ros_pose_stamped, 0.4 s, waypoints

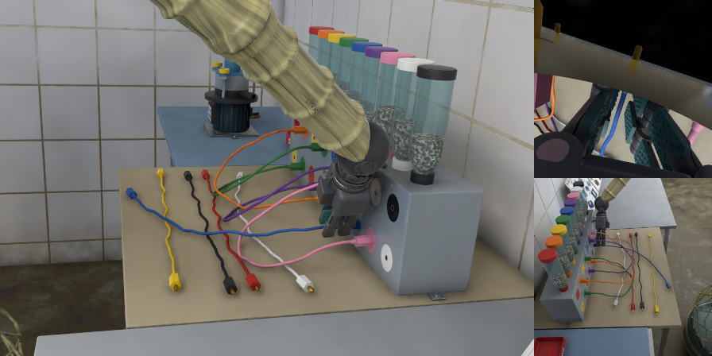R 827 -347 52, 15 58 -80, -8 -80 -59, 17. Base. Camera 327 -1335 503, 32 89 -32, 94 -32 5
pose: {position: {x: 0.8272, y: -0.3473, z: 0.0524}, orientation: {x: -0.948, y: 0.061, z: -0.058, w: 0.308}}
gripper: {position: 0.0166}
base: {forward: 0.0000, left: 0.0000, turn_left: 0.000}

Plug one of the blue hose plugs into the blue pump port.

pose: {position: {x: 0.8290, y: -0.3477, z: 0.0516}, orientation: {x: -0.946, y: 0.065, z: -0.075, w: 0.308}}
gripper: {position: 0.0298}
base: {forward: 0.0003, left: 0.0000, turn_left: 0.001}
